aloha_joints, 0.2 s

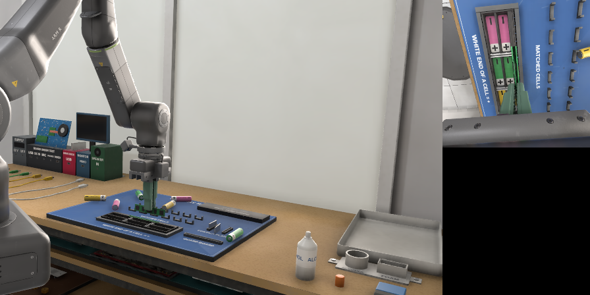R joints -27 51 97 -1 33 -86, 493 151 64, 0 -1 -100, 92 40 0, 3. Torso joints 529. Base. Camera -28 -804 368, 61 78 -14, 79 -61 5
[-0.479, 0.890, 1.688, -0.011, 0.568, -1.496, 0.03, 0.529, 0.000, 0.000, 0.000]

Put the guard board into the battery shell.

[-0.515, 0.914, 1.683, 0.002, 0.546, -1.470, 0.00, 0.529, 0.000, 0.000, 0.000]
